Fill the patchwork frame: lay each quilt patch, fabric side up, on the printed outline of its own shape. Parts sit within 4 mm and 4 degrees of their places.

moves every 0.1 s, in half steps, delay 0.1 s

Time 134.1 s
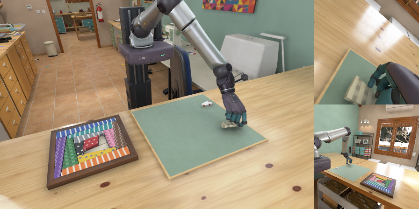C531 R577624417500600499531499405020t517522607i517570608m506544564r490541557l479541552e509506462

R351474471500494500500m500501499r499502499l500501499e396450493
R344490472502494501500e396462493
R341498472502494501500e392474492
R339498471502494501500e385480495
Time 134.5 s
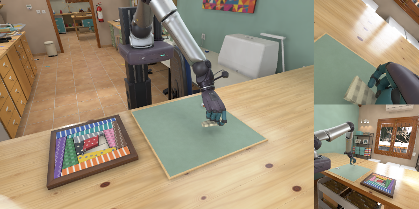C531 R552621411500600499534500406021t517522607i517570608m506545563r490542556l478542551e491498460

R339500471500494500500
R339500471500494500500
R341500472500494500500
R342498471500494500500
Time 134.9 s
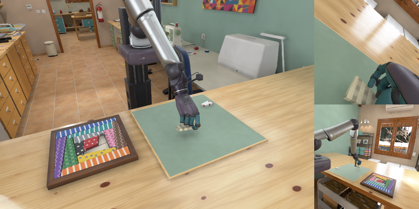C531 R524621406500600499537500407021t517522607i517570608m506545563r490542556l478542551e470496461

R342498471502494501500
R342498471503494499500
R341498472501494498500
R341500472500494500500
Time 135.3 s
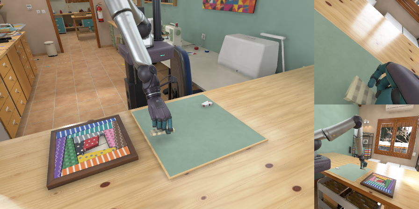C531 R497621401500600500541500409021t517522607i517570608m506545563r490542556l478542551e452497465

R341500472500494500500
R344500472500494500500
R342498471500494500500
R342498471e435524526
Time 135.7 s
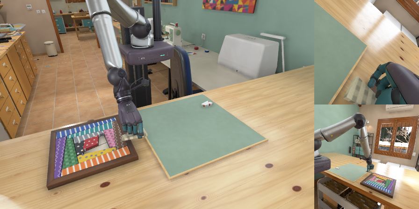C531 R470621395500600500544500410021t517522607i517570608m506545563r490542556l478542551e436500470

R343500473500494500500e445528520
R358508476
R387520482500496500500
R426522487
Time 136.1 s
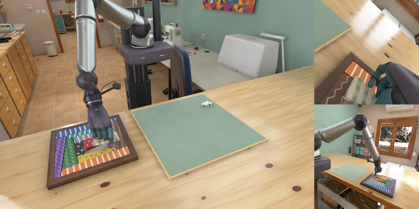C531 R446622390500600501547500412021t517522607i517570608m506545563r490542556l478542551e428506473

R463514496
hold
hold
hold
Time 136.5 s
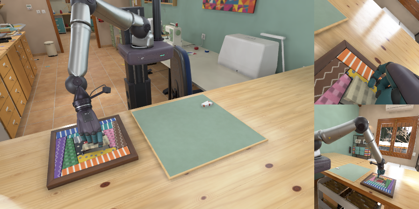C531 R441624390500600501547501412021t517522607i517570608m506545563r490542556l478542551e426508473

R502504501502498492500
R500508500505498484500
R500512500505498484500
R500512500
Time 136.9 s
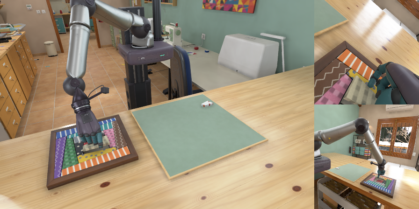C531 R441625389506600503548500412021t517522607i517570608m506545563r490542556l478542551e424512473

R499512502
R497514501
R496512500
R496508500499500502500
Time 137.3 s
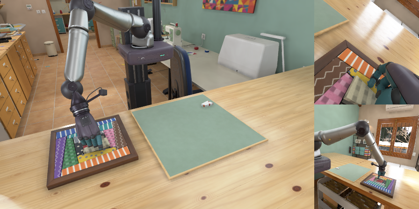C531 R440628389508600503548499412021t517522607i517570608m506545563r490542556l478542551e423514472

R499506502496500507500
R502508504493500512500
R504508505492500516500
R504506505493500515500
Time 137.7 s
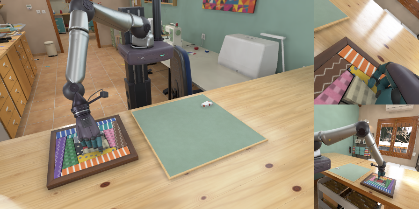C531 R440630389502600500548499412021t517522607i517570608m506545563r490542556l478542551e423514472

R504502505494500510500
hold
hold
hold
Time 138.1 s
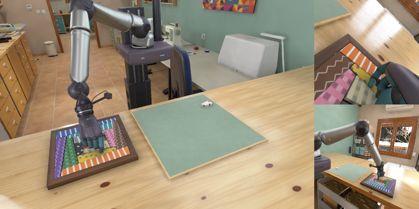C531 R440630389498600498548499412021t517522607i517570608m506545563r490542556l478542551e423514473

Rt499504498r500501500
hold
Rt500502499i501497499
R501496503t501500500i500499500r500499500
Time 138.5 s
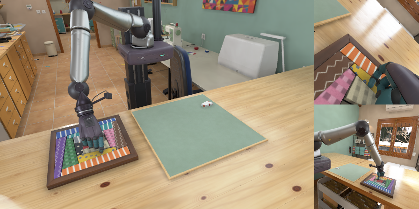C531 R440630389498600498548499412021t516522607i517570608m506545563r490543556l478542551e423514473

Rt500497500i499502500
R502494501t499496500i499504500
R507482504t500497500i500505500m500499502r500499502l500499501
R516462512t500499500i500503500m500499506r500499504l500499503
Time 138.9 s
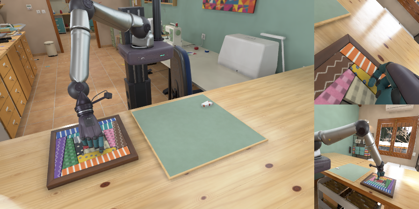C531 R440629389498600498548499412026t516518607i516574608m506545563r490542557l478541551e423513473

R543448529t500502499i500497499m500499511r500498509l501498508
R579448551t500505499i500493499m500500506r500499506l501499506
R611460571501500498500t500502500i500499500m500500505r500500505l501499505
R630476583t500504499i500498499m500500501r500500501l500500501
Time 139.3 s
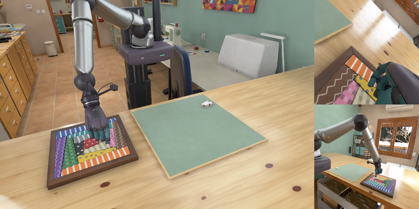C531 R452621396498600498548499412020t516522606i517570607m506543572r490540565l479539558e426503476

R636490588503500499500t501500500i500502500m500500502r500500502l500500501
R637496589r500500501
R637498589
R637498589e515498488
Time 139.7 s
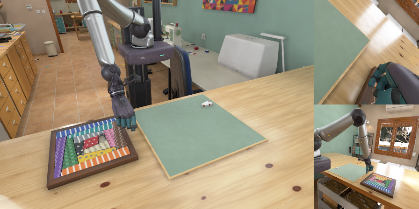C531 R475620410498600499548500412021t517522606i517572607m506543574r490540566l478539559e429498477

R636498588
R636498588
R636498588501498498500
R637498589e551520452
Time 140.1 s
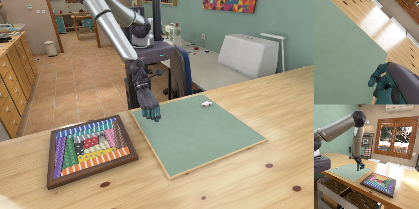C531 R498620425499600499548500412021t517522606i517572607m506543574r490540566l478539559e433499473

R637500589e561526446
R636500588e576530441
R636500588e593532437
R636498588e606534439
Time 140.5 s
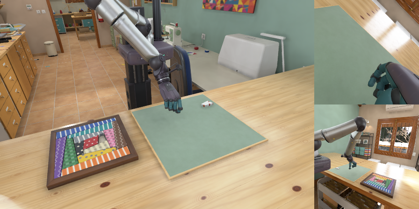C531 R522620440499600499548500413021t517522606i517572607m506543574r490540566l478539559e446504463

R636498588501500498500e617538443
R636500588e629538450
R636500588e640542460
R636502588e648544469
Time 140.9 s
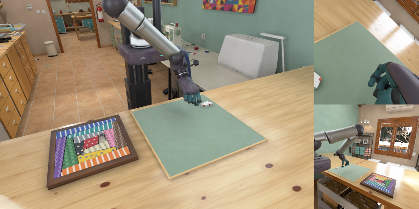C531 R545620455500600500548500413021t517522606i517572607m506543574r490540566l478539559e467511454

R619512581e637548479
R596524566e616550487
R561526542e577542493
R531518522
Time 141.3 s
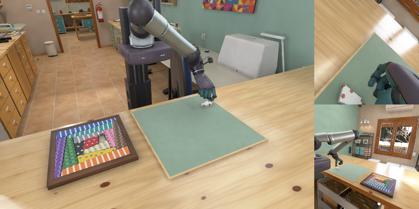C531 R563623466500600500548500412021t517522606i517572607m506543574r490540566l478539559e488519451

hold
hold
hold
hold
hold
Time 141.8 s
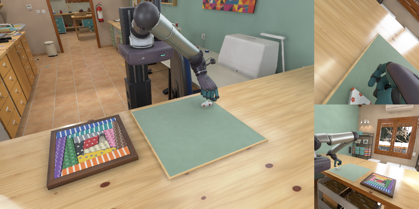C531 R565625467500600500548500413021t517522606i517572607m506543574r490540566l478539559e490520451

R494498501
hold
hold
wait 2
R496514500500496500500
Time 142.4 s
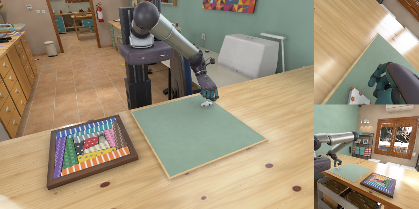C531 R565625467500600500548500413021t517522606i517572607m506543574r490540566l478539559e490520451

R494530501501494498500
R494536501501494498500
R496530502
R498520503500498500500
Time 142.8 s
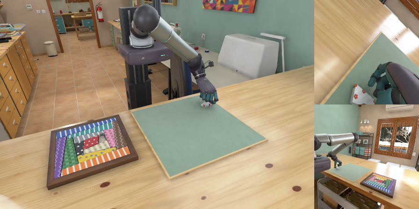C531 R564630467500600500551500414021t517522606i517572607m506543574r490540566l478539559e490524450

R499512502
hold
hold
hold
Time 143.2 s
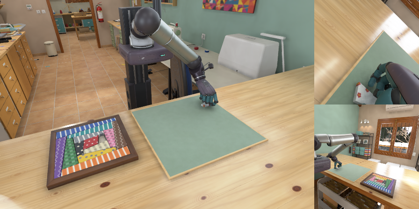C531 R564631467500600500551500414021t517522606i517572607m506543574r490540566l478539559e490525450

Rt500505500i500495500
hold
Ri500495500
Rt500502500i500495500
hold
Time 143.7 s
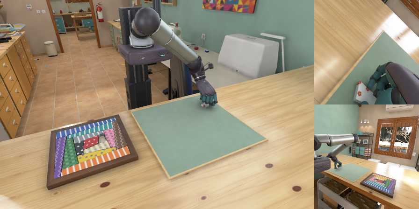C531 R564631467500600500551500414014t517526607i517566608m506543574r490540566l478539559e490525450

Rt500498500i500499500
R496500502t500501499i501497499m500500498r500500498l501500498
Rt500502499m500500497r500500497
Rt500504499i501496499m500500497r500500497l501500497
Rt500504498i501495498m500500497r500500497
Ri501494498m500500497r500500497l500500498
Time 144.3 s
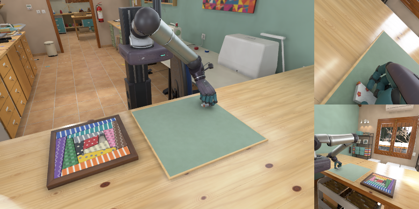C531 R564631467500600500551500414014t517526607i518566608m506544571r490540563l479539557e490525450

Rt500504498m500500497r500500497l500500498
Rm500500497r500500497l500501498
hold
R497496501m500500497r500501497l500501498
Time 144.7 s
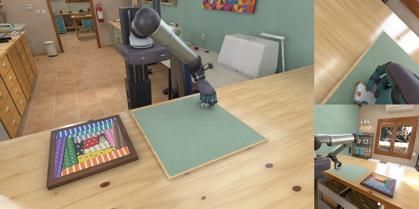C531 R564631467500600500551500414014t518526607i518566608m506544567r490540559l479540554e490525450

R492474498500502500500e489482503
R482450491500508500500m500500497l500501498e469462504
R444440473500522500500e442450506
R405450453500536500500m500501498r500501499l500501499e415450509
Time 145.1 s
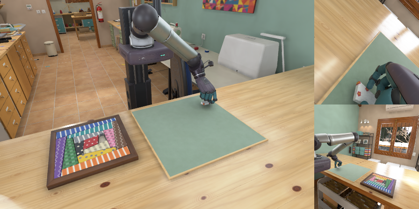C531 R561625465500600500547500412014t518526607i518566608m506544564r490541557l478541552e486520451

R376468438500548500500e400460509
R364486430500554500500e397472511
R363496429500554500500r499501499e399478515
R361498428500554500500e400480521
